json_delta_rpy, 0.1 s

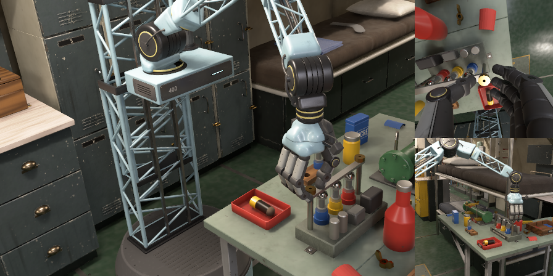R 857 -166 171, 1 0 -100, -27 -96 0, 32, tips 0 -29 176, 30 26 177, 0 26 178, -30 26 178. Camera 1500 -961 826, -70 55 -45, 65 76 -9

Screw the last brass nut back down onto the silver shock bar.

{"arm": {"rotation": {"roll": 0.0, "pitch": 0.1, "yaw": 10.0}}}
